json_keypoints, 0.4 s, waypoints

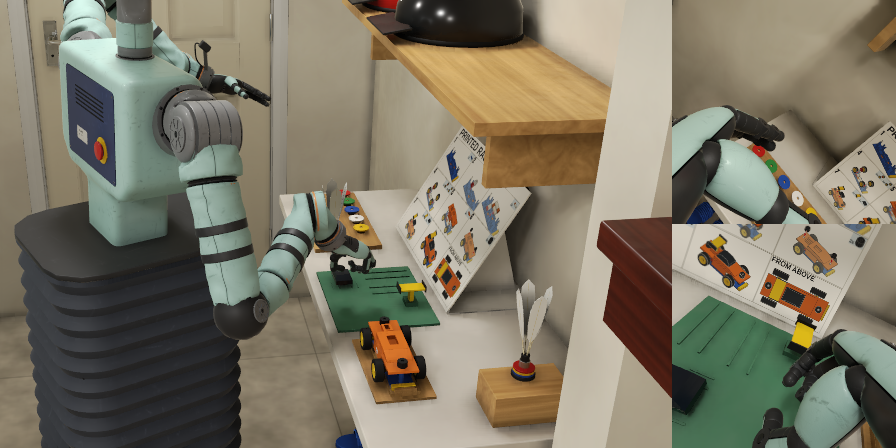R 363 -197 879, 14 33 -93, 84 -54 -6, 14, tips 14 21 90, 14 58 92, 5 37 62. L 428 298 1105, 35 -90 -26, -84 -42 34, 81, tips 13 10 103, 18 -89 104, 3 -89 105. Base. Camera -619 -1516 1747, 53 74 -42, 82 -57 3
{"right": {"points": [346.8, -236.6, 990.7, 349.0, -188.0, 879.7, 377.6, -206.1, 877.5], "thumb": [13.9, 20.8, 90.4], "index": [14.1, 57.9, 91.8], "middle": [5.1, 36.8, 62.3]}, "left": {"points": [385.7, 405.7, 1136.0, 385.6, 276.3, 1122.4, 470.2, 318.9, 1088.4], "thumb": [12.7, 10.3, 103.3], "index": [17.8, -89.0, 104.3], "middle": [3.4, -89.5, 105.3]}, "base": [0.0, 0.0, 0.000]}

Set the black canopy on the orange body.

{"right": {"points": [360.6, -192.6, 973.1, 364.7, -139.3, 864.3, 396.0, -152.7, 864.3], "thumb": [14.0, 20.9, 90.4], "index": [14.0, 57.8, 91.9], "middle": [5.1, 36.9, 62.5]}, "left": {"points": [386.0, 406.0, 1136.1, 385.8, 276.6, 1122.4, 470.4, 319.2, 1088.4]}}
